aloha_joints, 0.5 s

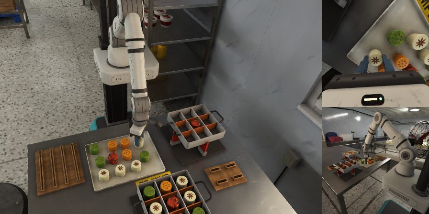R joints 5 44 104 0 31 -56, 591 -48 49, 0 0 -100, 77 -63 0, 39. Torso joints 539. Base. Camera 1299 -291 933, -67 32 -67, 36 93 8
[0.091, 0.774, 1.820, 0.002, 0.546, -0.979, 0.36, 0.539, 0.000, 0.000, 0.000]

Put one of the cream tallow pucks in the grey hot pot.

[0.009, 0.568, 1.831, 0.003, 0.742, -0.893, 0.27, 0.539, 0.000, 0.000, 0.000]
